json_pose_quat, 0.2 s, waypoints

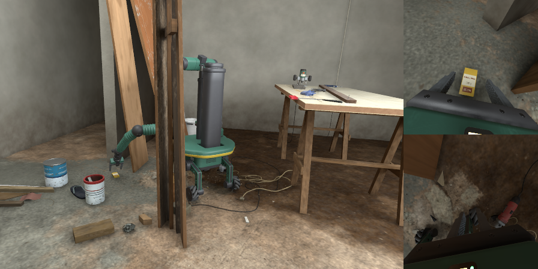R 358 -223 337, 0 0 -100, -18 -98 0, 30. L 479 601 75, 57 -2 -82, -2 -100 1, 85. Base. Camera -1822 1163 1017, 81 -52 -25, -53 -85 4
{"right": {"position": [0.358, -0.223, 0.337], "rotation": [0.001, 0.996, -0.090, 0.002], "gripper": 0.030}, "left": {"position": [0.479, 0.601, 0.075], "rotation": [0.008, 0.954, -0.009, 0.299], "gripper": 0.085}, "base": [0.000, 0.000, 0.000]}

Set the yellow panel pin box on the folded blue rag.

{"right": {"position": [0.358, -0.224, 0.337]}, "left": {"position": [0.489, 0.601, 0.041], "rotation": [0.005, 0.954, -0.008, 0.301]}}
